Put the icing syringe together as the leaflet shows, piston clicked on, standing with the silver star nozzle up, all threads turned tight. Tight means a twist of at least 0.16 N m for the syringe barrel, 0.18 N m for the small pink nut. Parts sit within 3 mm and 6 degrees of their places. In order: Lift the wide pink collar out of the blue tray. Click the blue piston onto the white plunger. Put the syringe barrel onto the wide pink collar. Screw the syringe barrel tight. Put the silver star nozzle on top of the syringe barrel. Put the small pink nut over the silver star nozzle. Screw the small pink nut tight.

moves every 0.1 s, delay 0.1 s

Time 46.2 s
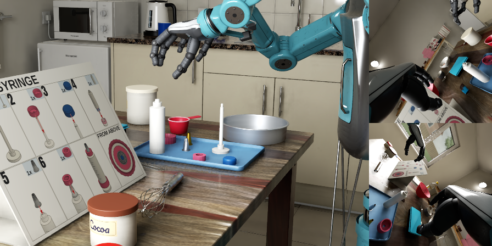C513 R503543649456590494432462437041t516509625i515585625m506544574e579550711 L490543570457590507569538438044t515483624i521424625m504423625e568461516

R500500500e494506500 L500501499
L500500500
hold
hold
hold
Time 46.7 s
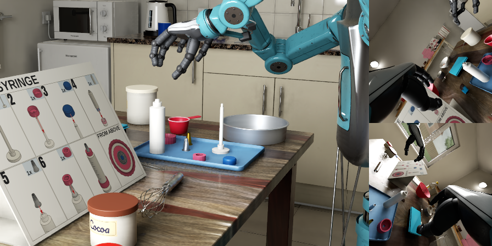C513 R503542649456590494432462437041t516509625i515585625m506544574e578551711 L490543569457590508568538438044t515483624i521424625m504423625e569462515

hold
R500500500 L500500500
Re496502501 L500499499501500500500e503502499
Re492505501 L500500499e506505499
R500501500e491507500 Le506507499
R500500500e493506500 L499501500e505505499
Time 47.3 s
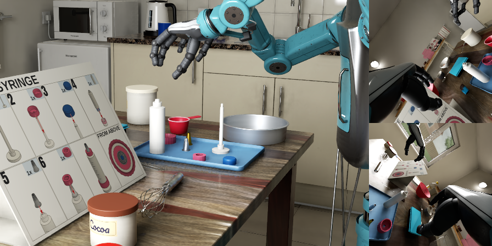C513 R503543649456590494432462437041t516509625i515585625m506544574e575553711 L490543569457590508568539438044t515483624i521424625m504423625e571464515

Le502503500
hold
L500500500
hold
hold
